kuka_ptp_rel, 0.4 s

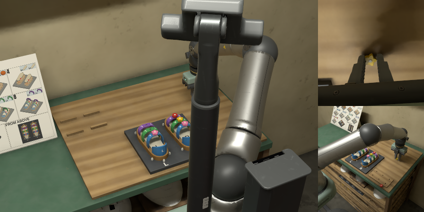R joints 49 60 46 79 134 -60 4, 615 -234 32, 1 -1 -100, 3 -100 1, 21. Torso joints 542. Base. Camera -688 532 1141, 72 -33 -61, -42 -91 -1

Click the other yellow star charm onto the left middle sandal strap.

PTP_REL {A1 0.47, A2 -1.58, A3 0.93, A4 0.02, A5 0.93, A6 -1.54, A7 -0.44}
GRIP(0.2)
